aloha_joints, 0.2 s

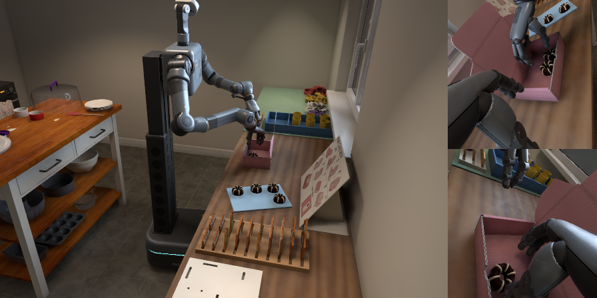R joints 6 45 -39 118 39 -53 4, 463 -116 95, -4 4 -100, 70 72 0, 58, tips 17 10 124, 27 85 125, 6 84 125, -13 40 67. L joints 10 50 -43 128 41 -58 4, 436 90 143, -1 0 -100, -58 82 0, 96, tips 16 13 122, 29 -105 124, 6 -107 125, -13 -40 67. Torso joints 841. Base. Camera 449 -1839 891, -8 90 -44, 99 10 2
[0.177, 0.876, -0.744, 2.232, 0.709, -1.005, 0.061, 1.00, 0.016, 0.013, 0.122, 0.029, -0.105, 0.124, 0.006, -0.107, 0.125, -0.013, -0.040, 0.067, 0.109, 0.785, -0.688, 2.060, 0.673, -0.929, 0.063, 0.61, 0.017, 0.010, 0.124, 0.027, 0.085, 0.125, 0.006, 0.084, 0.125, -0.013, 0.040, 0.067, 0.841, 0.000, 0.000, 0.000]

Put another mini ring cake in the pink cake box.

[0.178, 0.874, -0.746, 2.233, 0.706, -1.007, 0.064, 1.00, 0.017, 0.013, 0.122, 0.029, -0.106, 0.124, 0.006, -0.108, 0.125, -0.013, -0.040, 0.067, 0.067, 0.905, -0.600, 2.123, 0.804, -0.918, 0.012, 0.76, 0.017, 0.002, 0.124, 0.028, 0.091, 0.125, 0.006, 0.091, 0.125, -0.013, 0.040, 0.066, 0.841, 0.000, 0.000, 0.000]
